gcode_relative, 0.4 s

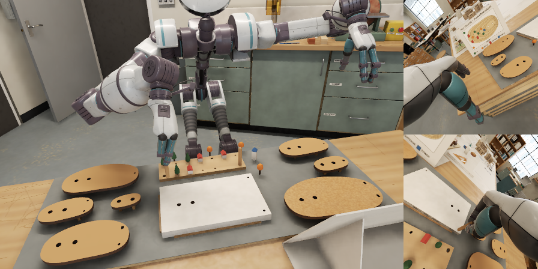R 819 -245 922, 0 -18 -98, 100 0 0, 0, tips 21 46 153, 24 73 155, 9 55 79. L 604 474 1041, 0 1 -100, -100 0 0, 119, tips 21 14 152, 30 -130 154, 6 -130 154. Base. Camera 1500 -213 1393, -85 10 -51, 15 99 -6

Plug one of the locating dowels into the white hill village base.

T1 G91 G1 X70.8 Y17.4 Z-0.2 A0.4 B-0.2 C0.1 S0.5
T2 G91 G1 X0.4 Y0.4 Z0.5
